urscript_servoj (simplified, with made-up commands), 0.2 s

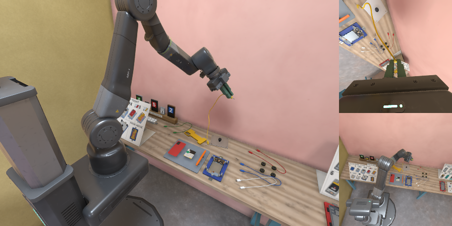R joints 18 31 93 -54 39 -50, 561 -325 364, 25 -61 -75, 87 -18 45, 9. Torso joints 439. Base. Camera -228 -478 711, 72 45 -52, 54 -84 2
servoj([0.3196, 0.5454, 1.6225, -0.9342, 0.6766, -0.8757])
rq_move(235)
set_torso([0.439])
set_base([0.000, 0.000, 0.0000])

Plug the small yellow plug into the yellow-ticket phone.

servoj([0.2441, 0.4560, 1.6597, -0.8318, 0.7328, -0.8306])
rq_move(255)
set_base([0.000, 0.000, 0.0001])
